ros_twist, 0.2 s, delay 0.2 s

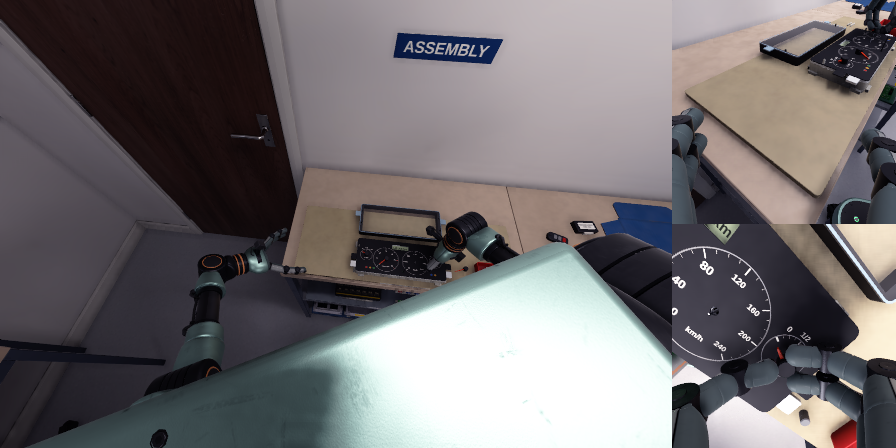R 294 -435 47, 2 -4 -100, 35 -94 5, 5, tips 0 -13 129, 12 9 130, -12 9 130. L 478 -5 78, 15 -89 -42, -99 -16 0, 126, tips 0 75 145, 12 -74 147, -12 -74 147. Base. Head -20 60. Camera 115 -24 828, 47 -17 -87, -34 -94 0

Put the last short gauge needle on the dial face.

right_twist: {linear: {x: 0.003, y: -0.001, z: -0.006}, angular: {x: 0.00, y: 0.00, z: -0.04}}
right_gripper: {position: 0.002}
right_thumb: {thumb_x: 0.000, thumb_y: 0.000, thumb_z: 0.000}
right_index: {index_x: 0.000, index_y: 0.000, index_z: 0.000}
right_middle: {middle_x: 0.000, middle_y: 0.000, middle_z: 0.000}
left_twist: {linear: {x: 0.000, y: 0.000, z: 0.000}, angular: {x: 0.00, y: 0.00, z: 0.00}}
left_gripper: {position: 0.126}
left_thumb: {thumb_x: 0.000, thumb_y: 0.000, thumb_z: 0.000}
left_index: {index_x: 0.000, index_y: 0.000, index_z: 0.000}
left_middle: {middle_x: 0.000, middle_y: 0.000, middle_z: 0.000}
cmd_vel: {linear: {x: 0.000, y: 0.000}, angular: {z: 0.00}}
head: {pan: 0.00, tilt: 0.00}
